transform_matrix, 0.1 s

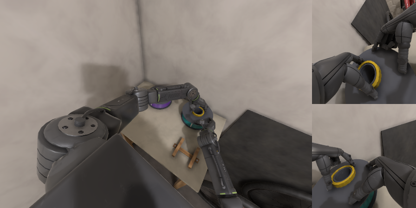R 587 72 70, 47 67 -58, 82 -57 0, 62, tips 15 -11 103, 12 91 103, 5 37 63, -8 34 56, -18 33 50. L 629 129 77, 0 0 -100, -71 70 0, 81, tips 13 7 104, 21 -88 105, 5 -89 106, -8 -36 48, -19 -35 44. Base. Camera 110 51 669, 49 42 -76, 65 -76 0
right matrix: 0.328 0.820 0.469 0.587 0.475 -0.572 0.669 0.072 0.817 0.003 -0.577 0.070; gripper: 0.062; thumb: 0.015 -0.011 0.103; index: 0.012 0.091 0.103; middle: 0.005 0.037 0.063; ring: -0.008 0.034 0.056; little: -0.018 0.033 0.050
left matrix: -0.704 -0.710 -0.005 0.629 -0.710 0.704 0.000 0.129 0.004 0.003 -1.000 0.077; gripper: 0.081; thumb: 0.013 0.007 0.104; index: 0.021 -0.088 0.105; middle: 0.005 -0.089 0.106; ring: -0.008 -0.036 0.048; little: -0.019 -0.035 0.044
base: 0.000 0.000 0.000

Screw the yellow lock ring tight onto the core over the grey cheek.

right matrix: 0.321 0.822 0.471 0.587 0.492 -0.570 0.658 0.071 0.810 0.021 -0.587 0.062; gripper: 0.060; thumb: -0.004 -0.009 0.100; index: 0.010 0.094 0.101; ring: -0.008 0.034 0.055
left matrix: -0.705 -0.710 -0.005 0.630 -0.710 0.705 0.000 0.129 0.004 0.004 -1.000 0.076; gripper: 0.079; thumb: 0.013 0.005 0.104; index: 0.020 -0.084 0.105; middle: 0.005 -0.086 0.105; ring: -0.008 -0.034 0.055; little: -0.018 -0.033 0.050
